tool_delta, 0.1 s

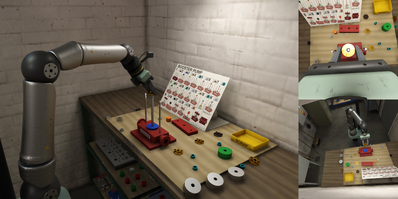R 9 342 1018, 49 82 31, 53 0 -85, 42. Base. Camera 597, 0 35 94, 100 1 0

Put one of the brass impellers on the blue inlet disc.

R495501508499499500498
